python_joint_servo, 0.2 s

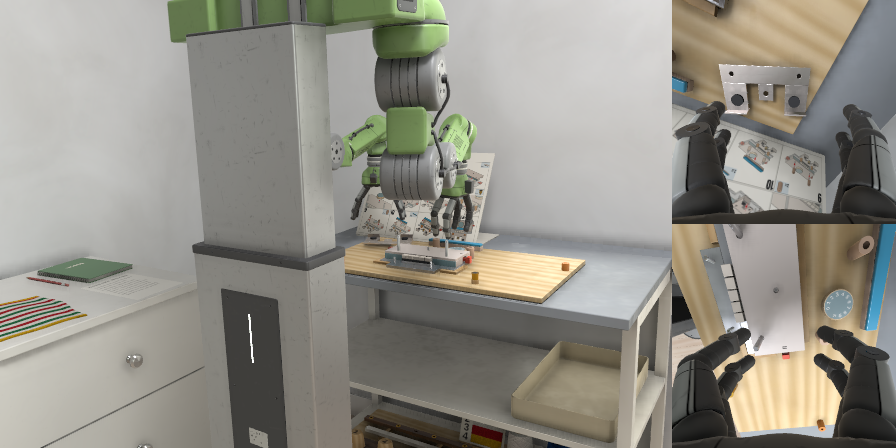R joints -15 -3 79 29 51 -129 68, 538 -56 108, 1 8 -100, 100 -9 1, 74, tips 18 -45 147, 18 45 147, -18 45 147, -18 -44 146. L joints 5 38 29 35 45 -127 -27, 659 244 100, 0 0 -100, -38 93 0, 126, tips 18 74 147, 18 -74 146, -18 -74 147, -18 74 147. Torso joints 704. Base. Camera -973 -782 485, 79 58 -21, 58 -81 -5
right.servo_j([-0.262, -0.051, 1.371, 0.513, 0.888, -2.255, 1.186])
right.gripper.move(0.074)
right.move_thumb(0.018, -0.045, 0.147)
right.move_index(0.018, 0.045, 0.147)
right.move_middle(-0.018, 0.045, 0.147)
right.move_ring(-0.018, -0.044, 0.146)
left.servo_j([0.079, 0.661, 0.511, 0.607, 0.789, -2.224, -0.475])
left.gripper.move(0.126)
left.move_thumb(0.018, 0.074, 0.147)
left.move_index(0.018, -0.074, 0.146)
left.move_middle(-0.018, -0.074, 0.147)
left.move_ring(-0.018, 0.074, 0.147)
torso.move(0.704)
base.move(0.000, 0.000, 0.000)

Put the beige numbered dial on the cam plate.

right.servo_j([-0.227, -0.019, 1.406, 0.470, 0.950, -2.237, 1.277])
right.gripper.move(0.067)
right.move_thumb(0.018, -0.041, 0.147)
right.move_index(0.018, 0.041, 0.147)
right.move_middle(-0.018, 0.041, 0.147)
right.move_ring(-0.018, -0.040, 0.146)
left.servo_j([0.079, 0.662, 0.511, 0.606, 0.789, -2.223, -0.475])
left.move_index(0.018, -0.074, 0.147)
left.move_middle(-0.018, -0.074, 0.146)
left.move_ring(-0.018, 0.074, 0.146)
